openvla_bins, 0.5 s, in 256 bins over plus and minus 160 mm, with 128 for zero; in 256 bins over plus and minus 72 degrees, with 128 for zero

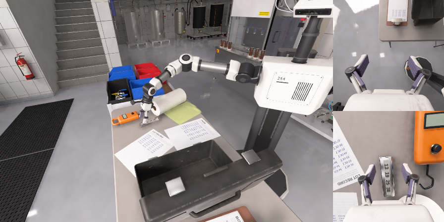R -163 54 1076, -25 88 41, -42 -48 77, 67. L 663 -1 313, -47 84 27, -28 -43 86, 96. Camera 683, -6 -83 -56

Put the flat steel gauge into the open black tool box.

128 137 132 128 128 128 178 128 128 128 128 128 128 255
